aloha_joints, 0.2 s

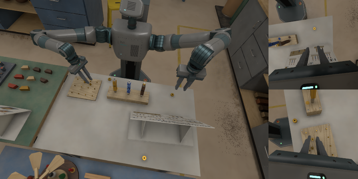R joints 102 67 -79 131 -70 81 -3, 452 -242 892, 13 36 -92, 94 -34 0, 25. L joints 147 48 -121 92 -54 103 39, 524 358 1085, 0 0 -100, -1 100 0, 36. Torso joints 483. Base. Camera 998 110 1756, -52 -2 -85, -15 99 7
[2.574, 0.830, -2.120, 1.609, -0.937, 1.803, 0.677, 0.28, 1.777, 1.177, -1.373, 2.294, -1.224, 1.407, -0.058, 0.19, 0.483, 0.000, 0.000, 0.000]

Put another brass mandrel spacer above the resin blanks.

[2.574, 0.830, -2.120, 1.609, -0.937, 1.803, 0.677, 0.28, 1.760, 1.190, -1.383, 2.324, -1.265, 1.377, -0.002, 0.19, 0.483, 0.000, 0.000, 0.000]
